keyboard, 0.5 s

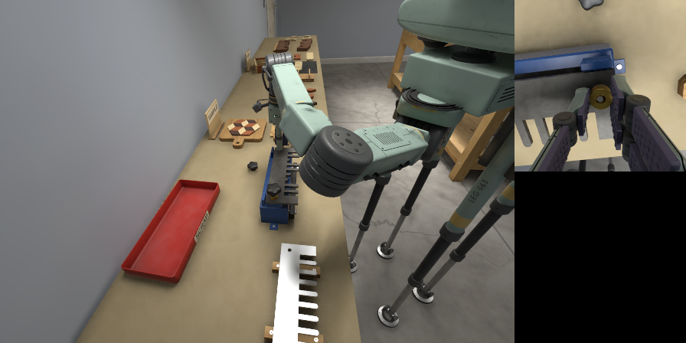R 44 440 663, 0 100 0, 28 -1 96, 20. Base. Camera 565, -5 65 76, 100 8 0

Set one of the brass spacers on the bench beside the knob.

> a27 r29 s13 e5 x20
